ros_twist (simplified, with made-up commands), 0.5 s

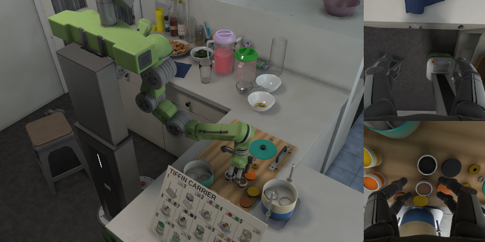R 132 -578 70, 0 0 -100, 99 14 0, 63, tips 19 -42 147, 18 36 147, -18 35 147, -18 -36 147. L 459 263 151, 0 0 -100, 0 -100 0, 126, tips 18 74 147, 18 -74 147, -18 -74 147, -18 74 147. Base. Camera -746 -1049 1253, 56 50 -66, 64 -77 -5

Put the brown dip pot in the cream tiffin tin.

right_twist: {linear: {x: -0.002, y: 0.002, z: -0.023}, angular: {x: 0.00, y: 0.00, z: 0.00}}
right_gripper: {position: 0.052}
right_thumb: {thumb_x: 0.000, thumb_y: 0.010, thumb_z: 0.000}
right_index: {index_x: 0.000, index_y: 0.001, index_z: -0.001}
right_middle: {middle_x: 0.000, middle_y: 0.000, middle_z: -0.002}
right_ring: {ring_x: 0.000, ring_y: 0.003, ring_z: 0.000}
left_twist: {linear: {x: 0.000, y: 0.000, z: 0.000}, angular: {x: 0.00, y: 0.00, z: 0.00}}
left_gripper: {position: 0.126}
left_thumb: {thumb_x: 0.000, thumb_y: 0.000, thumb_z: 0.000}
left_index: {index_x: 0.000, index_y: 0.000, index_z: 0.000}
left_middle: {middle_x: 0.000, middle_y: 0.000, middle_z: 0.000}
left_ring: {ring_x: 0.000, ring_y: 0.000, ring_z: 0.000}
cmd_vel: {linear: {x: 0.000, y: 0.000}, angular: {z: 0.000}}
